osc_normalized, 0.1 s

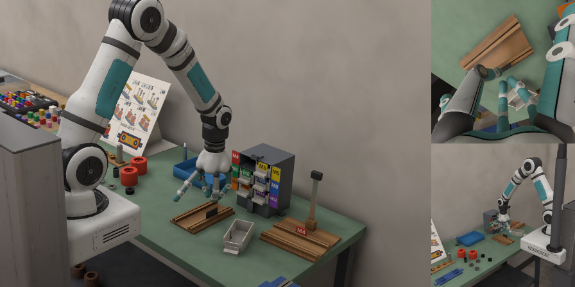R 516 -9 84, 0 0 -100, -1 -100 0, 14, tips 0 -15 146, 113 -37 129, 9 12 147, -8 12 146, -113 -37 129. Base. Camera -561 -976 852, 69 62 -38, 68 -73 4

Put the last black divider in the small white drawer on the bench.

[-0.009, -0.009, -0.044, 0.000, 0.000, 0.000, 0.83, 0.000, 0.000, 0.000, 0.000, 0.000, 0.000, 0.000, 0.000, 0.000, 0.000, 0.000, 0.000, 0.000, 0.000, 0.000, 0.000, 0.000, 0.000]
